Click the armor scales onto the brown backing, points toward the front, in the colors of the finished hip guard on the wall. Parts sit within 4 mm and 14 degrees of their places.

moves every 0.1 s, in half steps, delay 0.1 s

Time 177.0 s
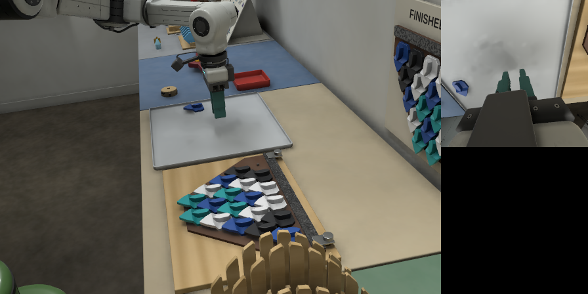C528 R482614517500600500518500402023e404547560

R454506620500498500500e459502510
R454508620e470504505
R459510614500498500500e482506501
R461510602e498508498
R470510577
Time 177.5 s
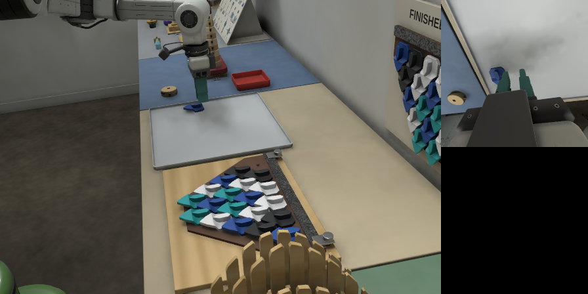C528 R470616547500600500519500402023e382544564

R480508551
R491506524
hold
hold
hold
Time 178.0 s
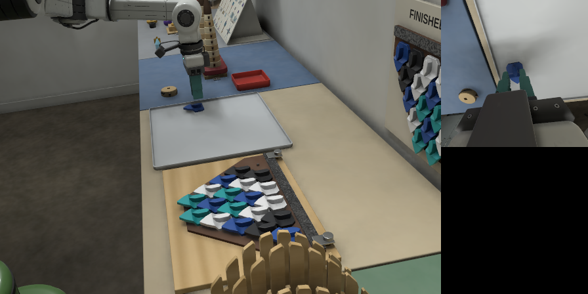C528 R468618554500600500519500402023e379545564

R496516500500498500500
R496534500
R498536500
R498528500500500498477
R498518500
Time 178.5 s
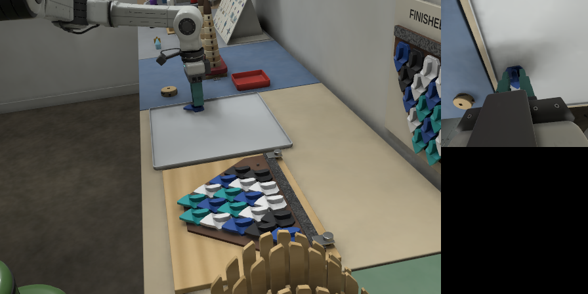C528 R468624554500600500520500402023e379549562

R496508500
R498502500
hold
hold
hold
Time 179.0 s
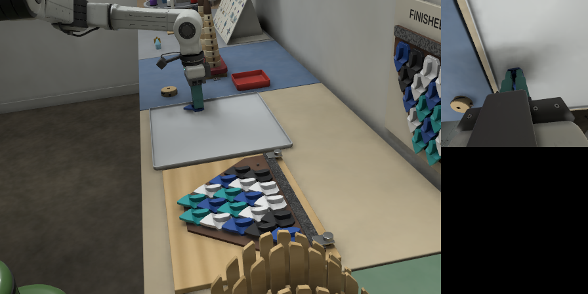C528 R468626554500600500520500402009e379549562

hold
hold
hold
R498482500
R500462494e562490501
R512448464
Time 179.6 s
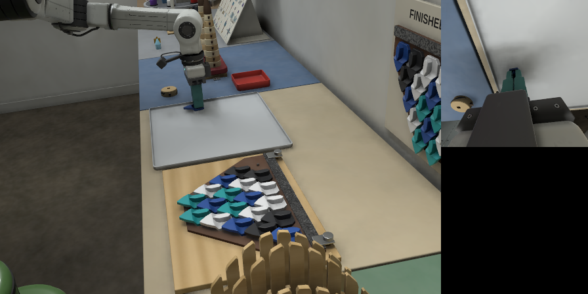C528 R468623554500600500520500402006e379547563

R525446427
R537458398
R543472382e635510478
R546484374500502500500e646514469
R546490374e648520457
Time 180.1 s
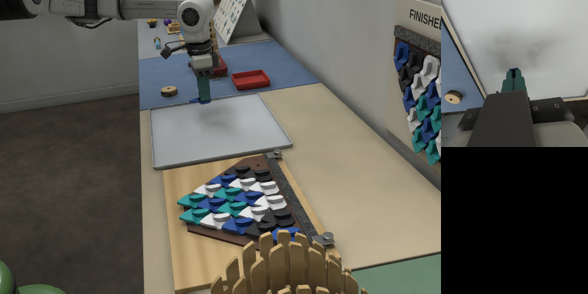C528 R477612530500600501520501402006e397544562

R546494374498502500500e645526447
R546496372498502500500e643526437
R546498372e642526424
R546502372500502500500e636526414
R546504372e628524406
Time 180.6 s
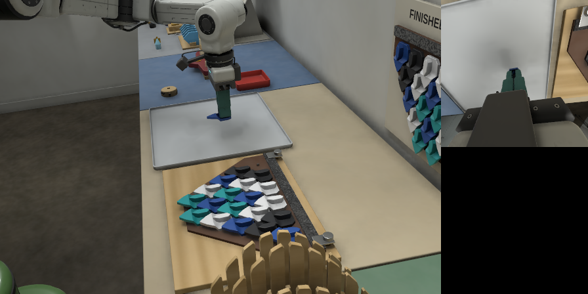C528 R491611497499600500518501402006e426548550

R546506374498502498500e621522397
R544508378498502498500e607520395
R539510388e593522392
R528510415500502500500e570520407
R517510445e547516430
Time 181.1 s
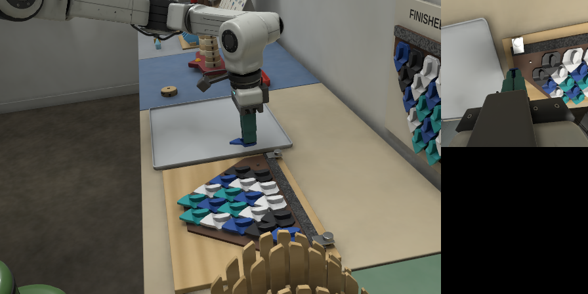C528 R503614466499600500517500401006e448550530

R507504472
hold
hold
hold
R498514498
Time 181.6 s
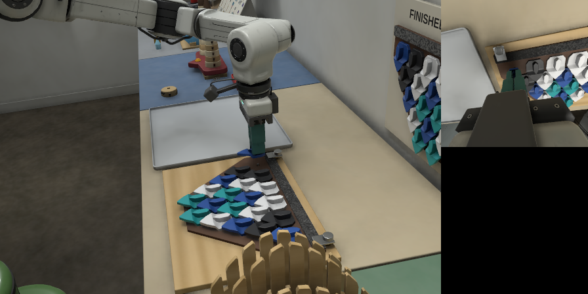C528 R505615461500600500516500401006e450550527

R498528498
R498530498
R498524498
R498522498
R496520498
